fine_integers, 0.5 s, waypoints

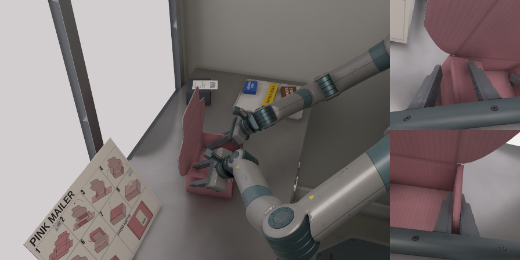R 726 -45 23, 77 9 -63, 12 -99 0, 9. L 700 190 80, 70 -28 -65, 9 -88 47, 53. Base. Camera 313 1112 1051, 30 -73 -61, -93 -35 -4
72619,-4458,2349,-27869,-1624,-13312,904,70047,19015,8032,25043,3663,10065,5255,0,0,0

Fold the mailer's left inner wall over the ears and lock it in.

72637,-4368,1972,-27521,-1533,-13979,0,70533,19278,4262,28108,1856,14190,2980,-5,-4,3
